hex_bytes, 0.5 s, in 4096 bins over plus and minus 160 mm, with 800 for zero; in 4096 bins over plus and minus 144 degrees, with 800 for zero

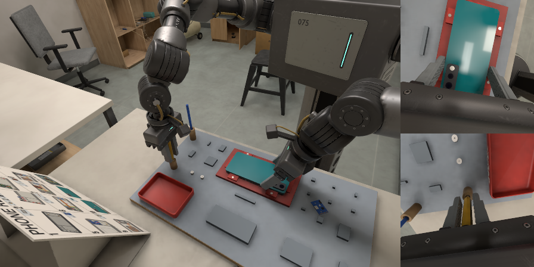R -135 482 475, 1 100 -1, -49 0 -87, 22. L 142 505 403, -40 88 24, 54 1 84, 81. Camera 552, -7 65 76, 99 10 0

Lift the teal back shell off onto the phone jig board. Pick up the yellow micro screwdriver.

8017F8743800800800FFF8187F97D48008008005D1
